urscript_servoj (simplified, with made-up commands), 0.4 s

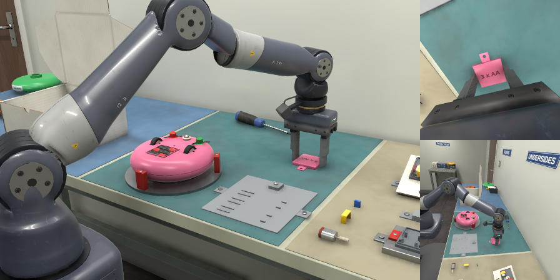R joints 24 59 47 1 73 157, 623 -247 14, 1 1 -100, 2 100 1, 59. Torso joints 398. Base. Camera -317 -677 464, 74 57 -36, 59 -80 -5
servoj([0.4187, 1.0372, 0.8232, 0.0114, 1.2714, 2.7355])
rq_move(118)
set_torso([0.398])
set_base([0.000, 0.000, 0.0000])

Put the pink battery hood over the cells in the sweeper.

servoj([0.4155, 0.9871, 0.8491, 0.0110, 1.2890, 2.7215])
rq_move(127)
set_base([0.000, 0.000, 0.0004])
